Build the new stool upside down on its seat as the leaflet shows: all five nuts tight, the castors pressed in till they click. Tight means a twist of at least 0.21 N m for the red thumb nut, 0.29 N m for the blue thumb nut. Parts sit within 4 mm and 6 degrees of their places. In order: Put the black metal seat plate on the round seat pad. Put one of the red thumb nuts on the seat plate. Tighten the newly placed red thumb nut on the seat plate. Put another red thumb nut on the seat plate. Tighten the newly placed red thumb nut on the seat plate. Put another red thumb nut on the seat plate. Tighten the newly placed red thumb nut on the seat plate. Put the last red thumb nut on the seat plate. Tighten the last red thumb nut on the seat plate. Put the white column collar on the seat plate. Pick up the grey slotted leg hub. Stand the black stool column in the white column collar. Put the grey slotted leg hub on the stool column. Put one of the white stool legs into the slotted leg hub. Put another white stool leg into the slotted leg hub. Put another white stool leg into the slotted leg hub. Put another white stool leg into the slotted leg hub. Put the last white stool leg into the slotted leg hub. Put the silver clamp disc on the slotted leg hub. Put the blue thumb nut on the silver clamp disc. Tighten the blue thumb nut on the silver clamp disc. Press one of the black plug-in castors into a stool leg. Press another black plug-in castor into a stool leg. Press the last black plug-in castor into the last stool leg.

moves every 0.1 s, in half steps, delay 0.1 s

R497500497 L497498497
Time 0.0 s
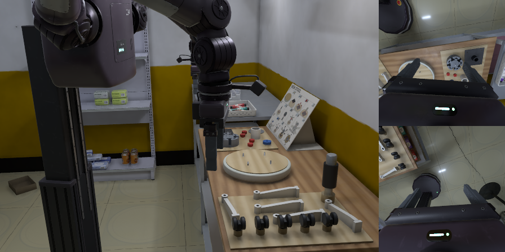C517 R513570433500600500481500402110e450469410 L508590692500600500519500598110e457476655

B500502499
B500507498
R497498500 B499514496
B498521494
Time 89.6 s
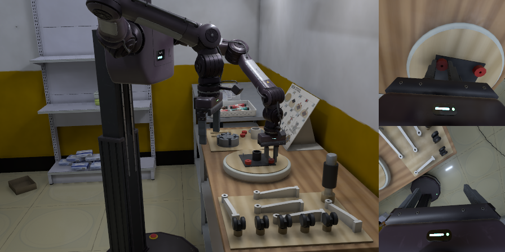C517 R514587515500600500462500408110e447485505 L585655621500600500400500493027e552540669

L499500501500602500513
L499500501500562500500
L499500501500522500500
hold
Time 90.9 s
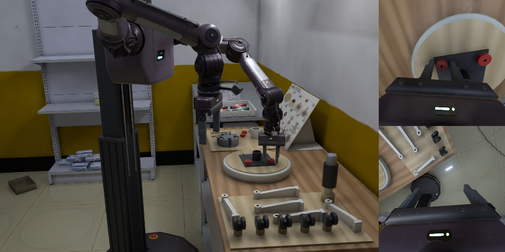C517 R514587515500600500462500408110e447485505 L585655620500600500400500507040e552539669

L497500503500390500500
L497498503500390500500
L499498501500390500500
L499498501500390500500
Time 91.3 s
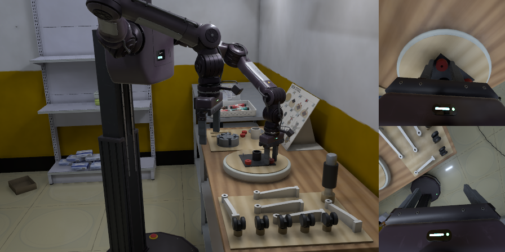C517 R514587515500600500462500408110e447485505 L585655620500600500429500429040e550545672

L497498503500390500500
L497500503500390500500
L497500500500390500500
L499498501500390500500
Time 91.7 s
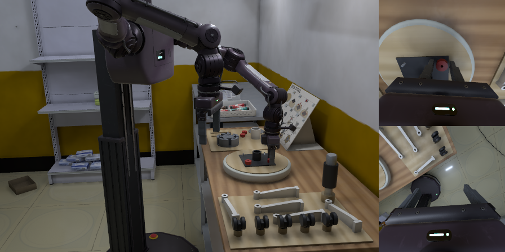C517 R514587515500600500462500408110e447485505 L585655620500600500506500400040e548550674

L499498501500390500500
L497498503500392500500e491514494
L496498501500392500500
L499498501500390500500
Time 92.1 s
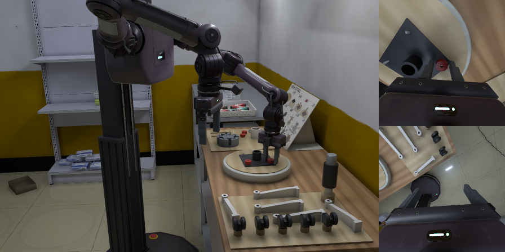C517 R514587515500600500462500408110e447485505 L585655620499600500579500438040e545554675

L497500503500390500500
L499498501500390500500
L499498501500390500500
L497500503500390500500
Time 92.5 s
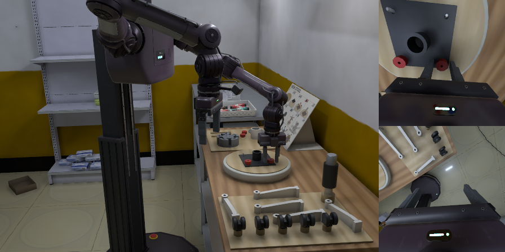C517 R514587515500600500462500408110e447485505 L585655620500600500598500518040e542559676

L497500503500390500500
L499498501500390500500
L499498501500390500500
L497498503500390500500
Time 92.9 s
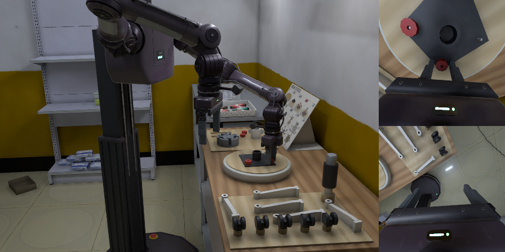C517 R514587515500600500462500408110e447485505 L585655620500600500552500586040e539564676

L497498503499398499460
L499498501499438499500
L499500501500480500500
hold
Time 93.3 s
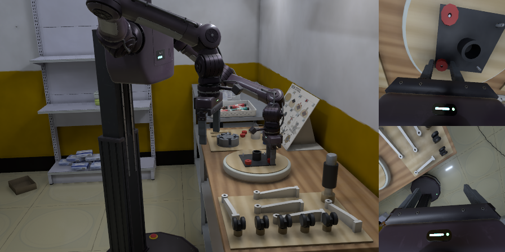C517 R514587515500600500462500408110e447485505 L585655620501600500485500599040e535568676

L499498501500500500500
hold
hold
hold
L499496501500546500500e516484496
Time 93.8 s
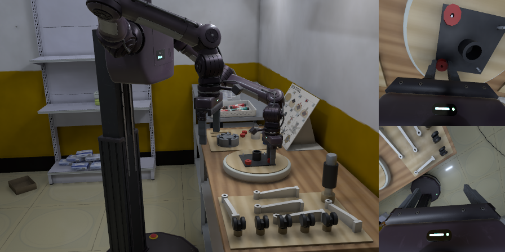C517 R514587515500600500462500408110e447485505 L585656620500600500484500599027e535568675

L499496501500590500500
L499496501500606500500
L499496501500606500500
L499496501500606500500
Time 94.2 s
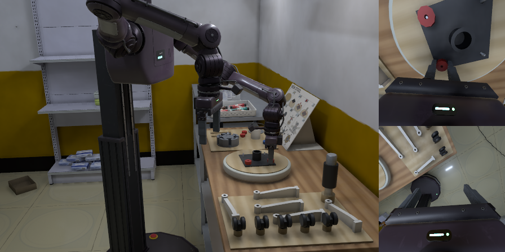C517 R514587515500600500462500408110e447485505 L585656620500600500538500593027e538565676

L499496501500606500500
L499496501500606500500
L499496501500606500500
L499496501500606500500
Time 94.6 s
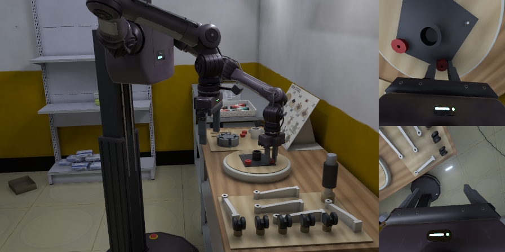C517 R514587515500600500462500408110e447485505 L585656620500600500593500536027e541560676

L499496501500606500500
L499496501500606500500e514472491
L499496501500606500500
L499496501500606500500
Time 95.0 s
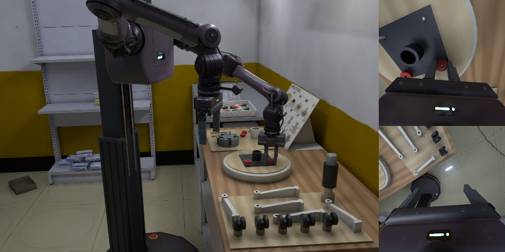C517 R514587515500600500462500408110e447485505 L585656620500600500590500457027e544556675

L499496501500606500500
L499496501500606500500
L499496501500606500500
L499496501500606500500
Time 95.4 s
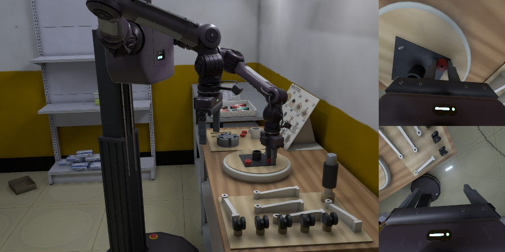C517 R514587515500600500462500408110e447485505 L585656620500600500531500405027e547551674

L499496501500604500500
L499496501500594500500
L499496501500582500500
L499496501500572500500
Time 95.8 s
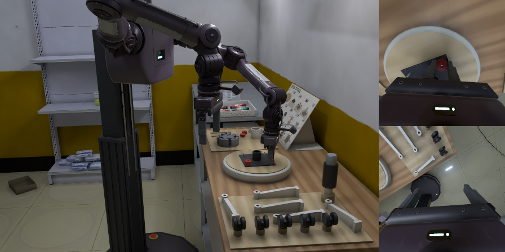C517 R514587515500600500462500408110e447485505 L585656620500600500456500410027e549547672

L499496501500564500500
L499496501500554500500
L497496503500546500500
L497496503500538500500
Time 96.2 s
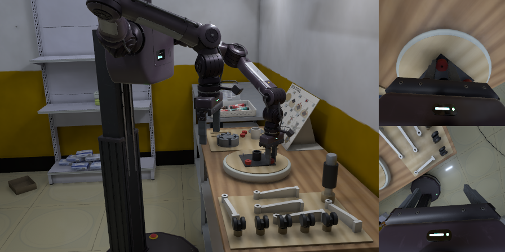C517 R514587515500600500462500408110e447485505 L585656620500600500421500439027e550544671

L497496503500530500500
L497496503500520500500
hold
hold
